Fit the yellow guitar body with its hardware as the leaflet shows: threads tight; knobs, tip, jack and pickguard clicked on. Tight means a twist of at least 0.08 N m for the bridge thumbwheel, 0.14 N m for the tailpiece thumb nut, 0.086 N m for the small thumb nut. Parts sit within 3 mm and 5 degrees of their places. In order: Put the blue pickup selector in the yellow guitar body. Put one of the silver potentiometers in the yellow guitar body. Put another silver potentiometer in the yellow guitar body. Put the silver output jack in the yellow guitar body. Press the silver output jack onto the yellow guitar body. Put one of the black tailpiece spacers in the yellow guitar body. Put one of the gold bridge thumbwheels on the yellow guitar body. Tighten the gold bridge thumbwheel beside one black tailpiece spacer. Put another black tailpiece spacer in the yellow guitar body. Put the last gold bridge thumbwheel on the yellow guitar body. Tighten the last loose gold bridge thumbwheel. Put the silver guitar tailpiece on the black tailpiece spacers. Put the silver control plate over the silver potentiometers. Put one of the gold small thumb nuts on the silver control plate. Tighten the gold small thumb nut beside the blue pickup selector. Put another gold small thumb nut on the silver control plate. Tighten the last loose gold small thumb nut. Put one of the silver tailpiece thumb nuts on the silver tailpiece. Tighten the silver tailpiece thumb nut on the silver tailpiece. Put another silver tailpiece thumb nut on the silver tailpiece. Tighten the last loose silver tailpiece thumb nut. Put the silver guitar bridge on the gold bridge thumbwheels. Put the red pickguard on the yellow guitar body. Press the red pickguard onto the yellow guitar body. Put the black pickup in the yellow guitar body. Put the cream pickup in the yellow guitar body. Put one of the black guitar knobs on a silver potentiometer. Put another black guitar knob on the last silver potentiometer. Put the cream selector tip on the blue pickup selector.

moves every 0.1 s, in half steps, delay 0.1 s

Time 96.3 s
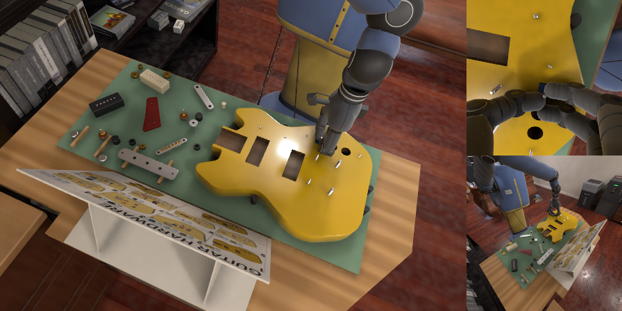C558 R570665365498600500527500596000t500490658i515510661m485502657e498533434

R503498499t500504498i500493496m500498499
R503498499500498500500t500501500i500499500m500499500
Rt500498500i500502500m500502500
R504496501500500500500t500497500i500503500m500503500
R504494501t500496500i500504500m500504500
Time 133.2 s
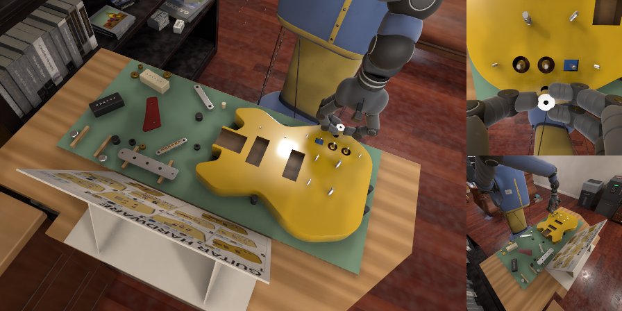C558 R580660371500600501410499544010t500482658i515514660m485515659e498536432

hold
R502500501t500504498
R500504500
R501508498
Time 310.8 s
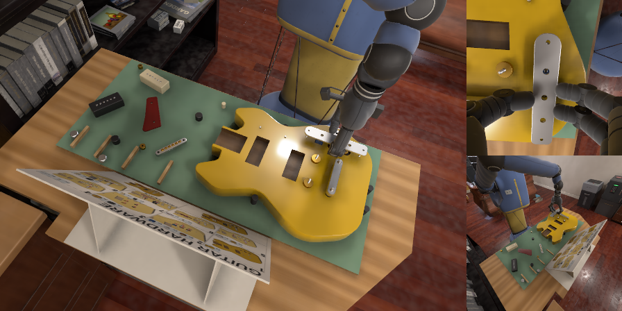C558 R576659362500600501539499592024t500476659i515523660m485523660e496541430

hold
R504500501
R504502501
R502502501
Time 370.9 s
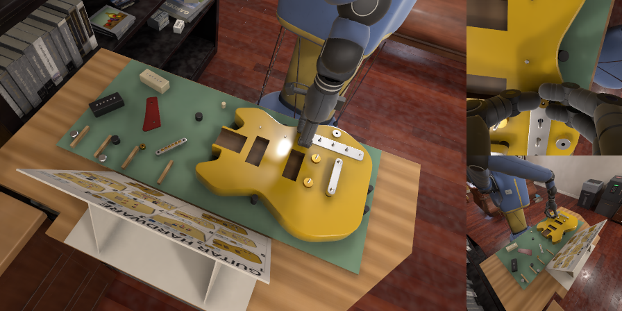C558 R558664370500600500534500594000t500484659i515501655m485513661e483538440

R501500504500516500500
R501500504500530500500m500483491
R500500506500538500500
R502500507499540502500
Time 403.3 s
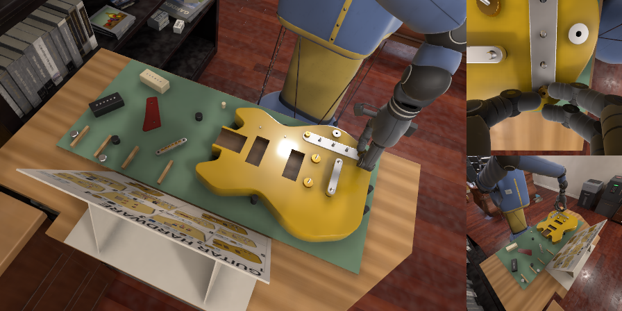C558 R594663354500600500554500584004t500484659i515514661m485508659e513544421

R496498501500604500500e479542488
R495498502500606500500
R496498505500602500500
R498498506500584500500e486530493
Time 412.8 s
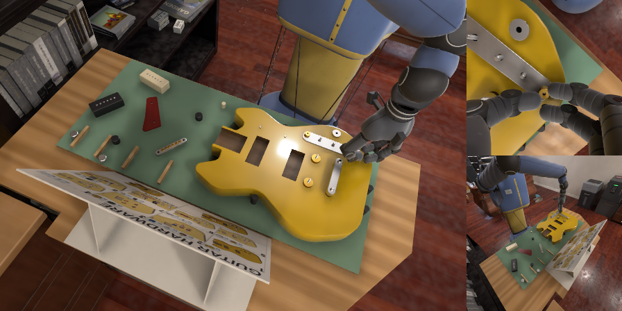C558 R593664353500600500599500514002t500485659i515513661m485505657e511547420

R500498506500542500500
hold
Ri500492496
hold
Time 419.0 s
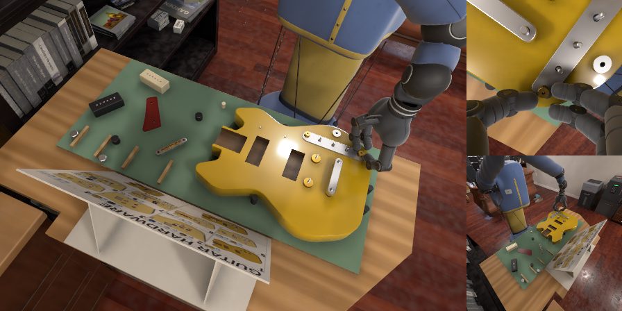C558 R594664356499600500477499597014t500481659i515518660m485517660e524528427

R499498504500474500500
hold
hold
Rt500504500i500496500m500497501
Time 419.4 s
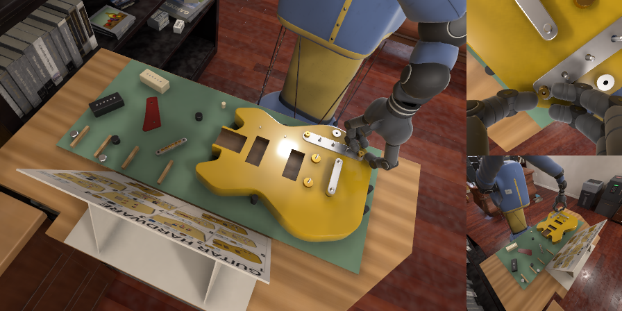C558 R594664356499600501457499590014t500481659i515518660m485517660e527524429

R502498501498502499500t500506500i500495500m500496501
Ri500495500m500495500
R501498503501502498500t500504500i500495500m500494500
Rt500499500i500500499m500495500
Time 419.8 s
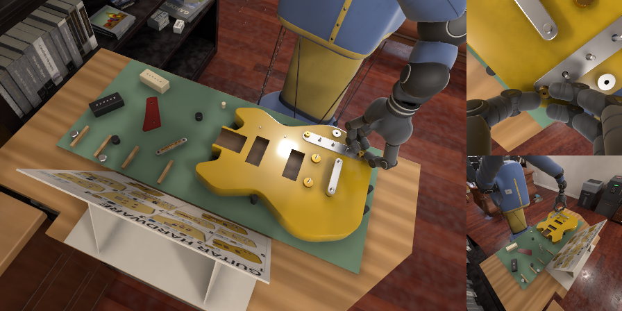C558 R594664356500600500458500591006t500485659i515515661m485513660e527524429

R501498503500504500500i500500499m500495500
R502500501500514500500t500503498i500496498m500499499
R502498501500528500500t500506497i500494498m500498498
R503498499500558500500t500507496i500494497m500498497
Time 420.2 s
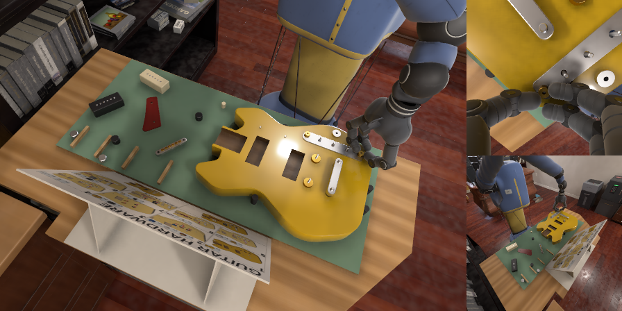C558 R594664356501600500465500594004t500485659i515514660m485508660e526525429

R501498496500588500500t500506497i500495498m500499499
R502498494500604500500t500506496m500499499e471544479
R499498496500606500500t500507495i500494497
R499498497500608500500t500508495m500499499
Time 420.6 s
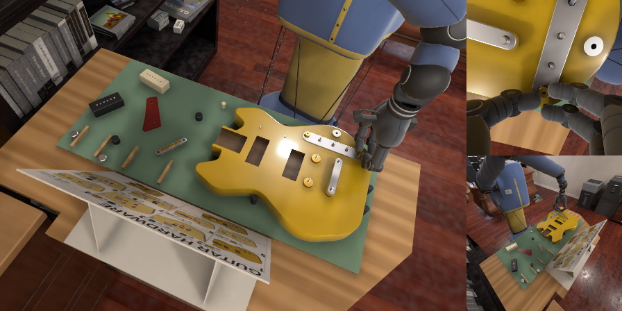C558 R595664355501600500527500596003t500485659i515514661m485507658e520532426

R496498499500608500500e472546482
R496498501500608500500
R495498502500606500500
R497498503502604501500e477544486
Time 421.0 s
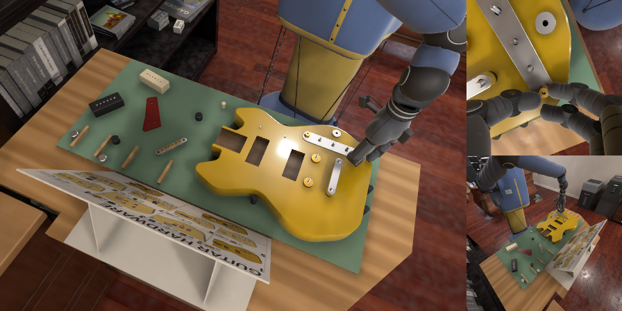C558 R594664353501600499587500550003t500485659i515513660m485506657e514541422

R496498505502606501500
R498498506500584500500
R500498506500544500500
Ri500493497
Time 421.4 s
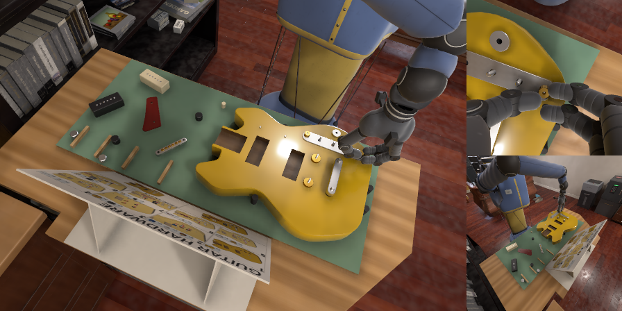C558 R592664353500600500599500486002t500485659i515514661m485506657e509549420

hold
hold
R501498503500500500500
hold
hold
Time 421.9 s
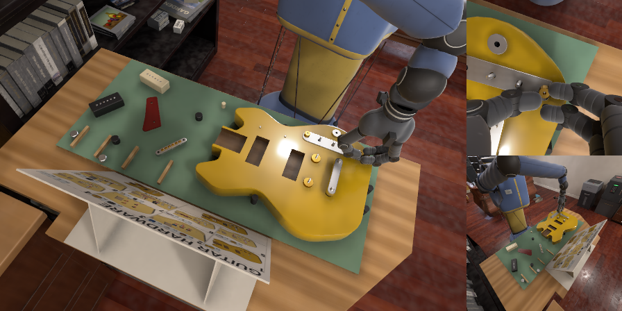C558 R592664353500600500599500484002t500485659i515514661m485506657e509550420

hold
R502498501500500500500
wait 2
Rt500508495i500491496m500498500
Rt500506497i500494498m500499500
R503498503500496500500t500502499i500498499e506492502
R507498505500484500500t500499500i500501500m500502500e513480505
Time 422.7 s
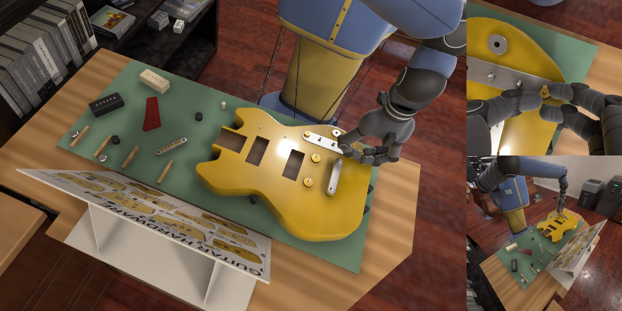C558 R592664353500600500599500484002t500485659i515514661m485505657e509550419

R509498503499450502500t500497500i500502500m500504500e521470507
R511498504499416502500t500496500i500504500m500505500e525466509
R509496505500400500500t500496500i500505500m500505500e524462511
R508496507500396500500t500497499i500502500
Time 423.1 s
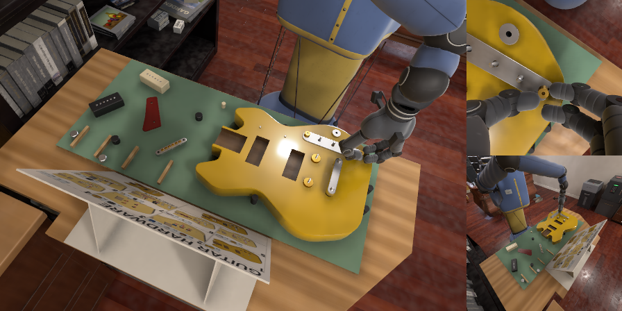C558 R593664354500600500598500518008t500482660i515516661m485508657e513544421

R506496506500394500500m500503500
R506498506500394500500t500500499m500505502e527462514
R504498506500392500500t500501500i500499499m500505502e528460516
R504496508500394500500m500504502
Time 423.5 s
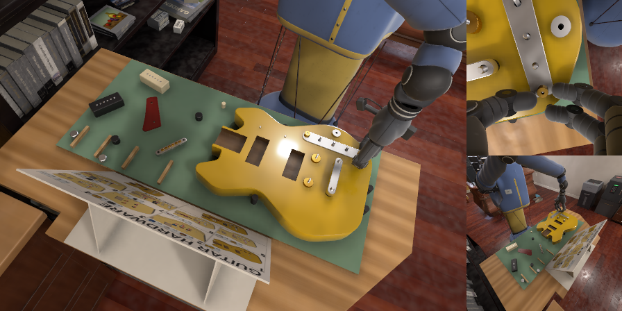C558 R594664355500600500558500581014t500479658i515519661m485513658e519535424

R501498509500394500500t500501500m500503501e528462518
R499500508500394500500m500502501e529460519
R499500508500400500500e528464518
R500498506501438498500e515480512
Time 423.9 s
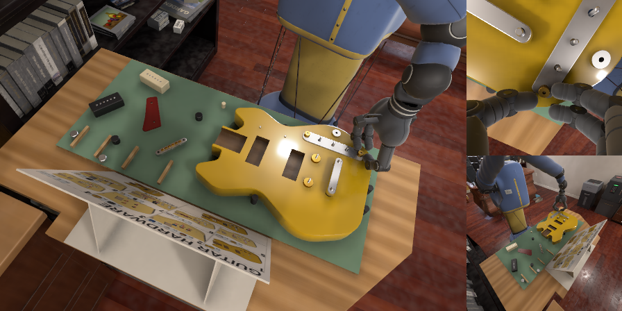C558 R594664356499600500484500599014t500481658i515518660m485517659e526526428

R499498502501476498500
R500498500
hold
Rt500504500i500496500m500496500
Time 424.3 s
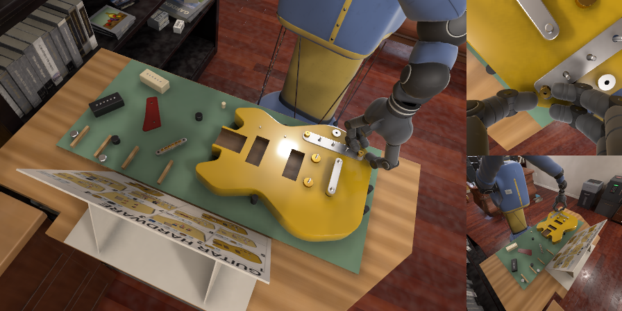C558 R594664356500600501457499590014t500481658i515518660m485517660e528523430

Rt500505500i500495500m500495500
R501498503497502501500t500505500i500495500m500495500
R501498503t500504500i500501500m500495500
R501498503500502500500t500499500m500495500
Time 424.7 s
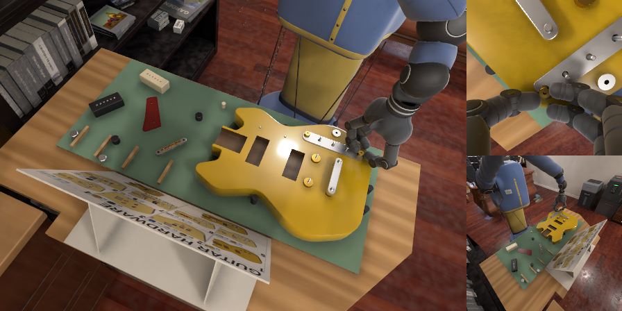C558 R594664357500600500458500591007t500484659i515515661m485513660e528523430

R501498504m500495500
R499498504500504500500t500501499i500497499m500500499
R499498502500514500500t500505497i500495498m500499498
R502498501500528500500t500508496i500494497m500498498
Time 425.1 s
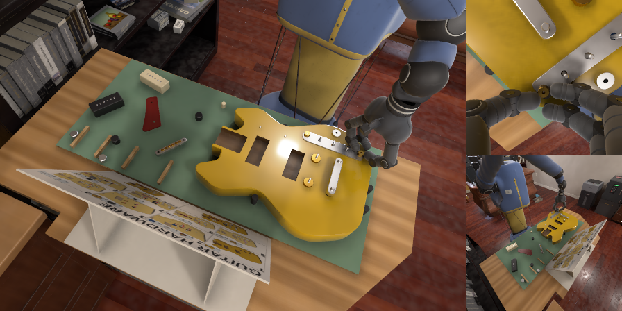C558 R594664357500600500459500591006t500484659i515516660m485508660e528523430

R501498498500560500500i500495497m500497498
R499498496500590500500t500508496i500495498m500497499
R498498495500604500500i500495498e467542480
R497498497500606500500
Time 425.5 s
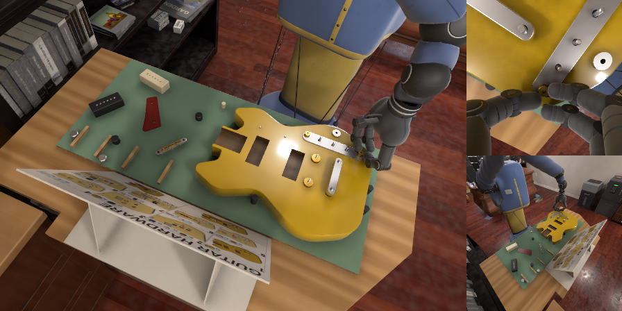C558 R595664356500600500498500600002t500485659i515514659m485506657e523528427

R496498499500608500500i500494498
R494498500500608500500t500508495e468546482
R493498502500608500500
R494498504500608500500
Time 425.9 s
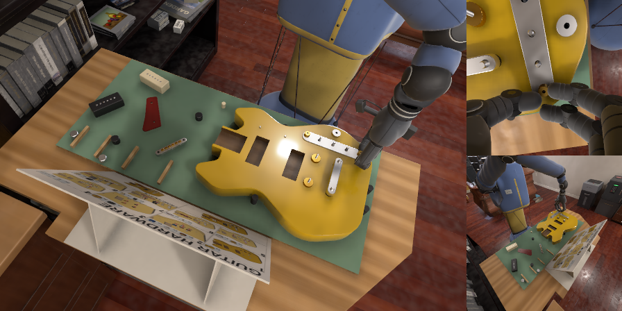C558 R594664354500600500568500573002t500485659i515513659m485505657e517537424

R494500504500606500500e473544486
R494500506500608500500i500495498
R497498508500584500500
R501500509500542500500
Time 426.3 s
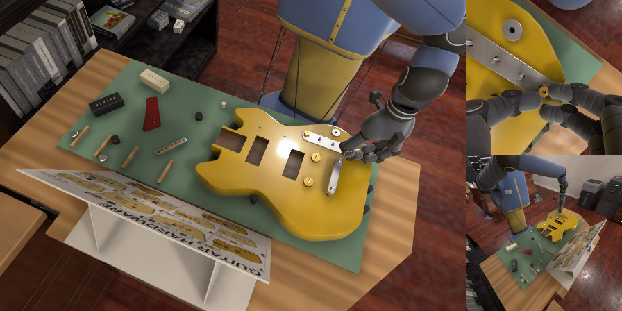C558 R592664353500600500600500504002t500485659i515514660m485505657e512545421

R504498508500512500500
hold
hold
R501498503
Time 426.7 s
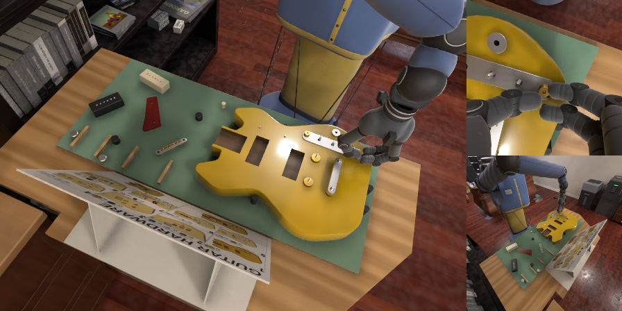C558 R592664353500600500599500485002t500485659i515514660m485505657e510548420

hold
Rt500509495i500493498m500499500
hold
R502498501
